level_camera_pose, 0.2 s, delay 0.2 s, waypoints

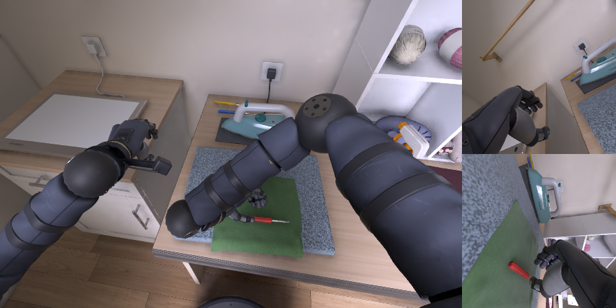R 60 554 262, 66 75 -11, 32 -14 94, 25, tips 15 27 124, 22 67 125, 4 67 125, -13 68 121, -27 70 109. L -203 416 374, -1 90 43, 0 43 -90, 39, tips 15 -20 124, 21 -74 125, 4 -74 125, -13 -75 122, -28 -77 110. Base. Head 0 50. Camera 1368, 0 77 64, 100 0 0
R515638316566575489532486594025t500500500i500500500m500500500r500500500l500500500 L449604344499590543500543410039t500500500i500500500m500500500r500500500l500500500 B500500500 E500500

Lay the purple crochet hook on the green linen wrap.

R527631323550586488549484586026t500499500i499501500l500499500 L450604343499590543500543410040t500499500l500501500 E500499
